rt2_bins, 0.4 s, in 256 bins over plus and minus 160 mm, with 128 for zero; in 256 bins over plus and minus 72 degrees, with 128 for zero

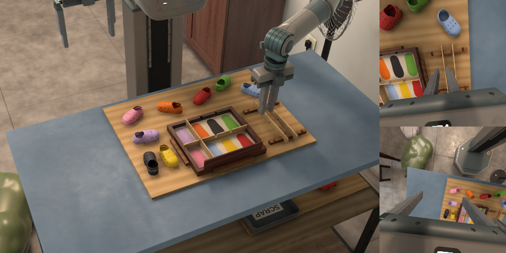R 389 -437 329, 0 0 -100, 0 100 0, 128. L 630 61 62, 0 -1 -100, 3 100 -1, 22. Base. Camera 1600 -782 1118, -64 37 -68, 47 88 4

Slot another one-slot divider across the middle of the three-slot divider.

0 128 128 128 128 128 128 0 128 129 126 129 128 128 211 128 128 128
